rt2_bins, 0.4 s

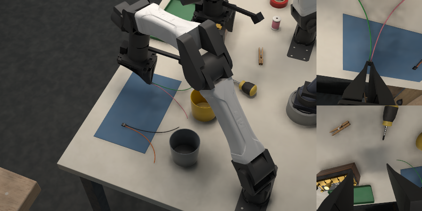R 269 -93 921, -1 -2 -100, 1 100 -2, 75. L 444 84 850, 16 2 -99, -3 100 2, 8. Camera 48 822 1787, 28 -55 -79, -92 -39 -5

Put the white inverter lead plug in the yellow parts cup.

0 128 128 128 128 128 128 0 112 128 206 125 86 124 242
